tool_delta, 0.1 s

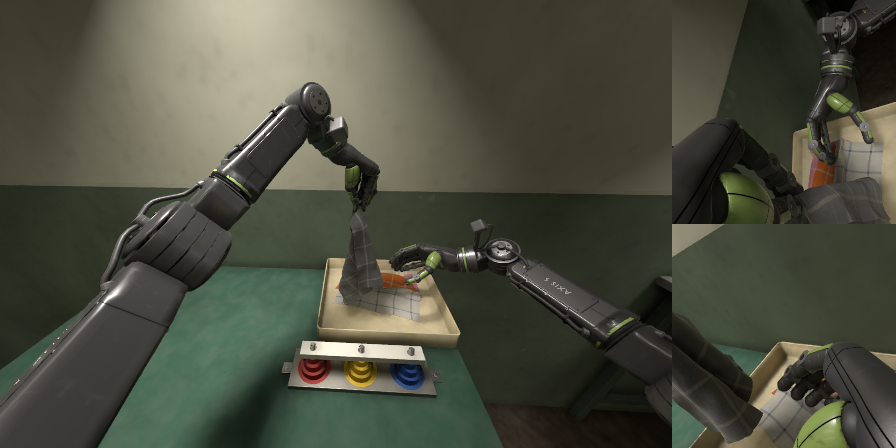R 170 363 469, -85 47 -24, -27 0 96, 61, tips 15 9 124, 21 85 125, 4 85 125, -12 86 122, -27 88 109. L 53 183 473, 0 100 4, -93 1 -36, 0, tips 15 -41 125, 22 -51 126, 8 -52 125, -12 -47 122, -27 -49 110. Base. Camera 1308, 0 44 90, 100 0 0

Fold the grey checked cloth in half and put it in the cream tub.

R500500500500500500501t500500500i500500500m500500500r500500500l500499500 L500500500t505459476i496525487m496514494r500499500l500500500 B500500500
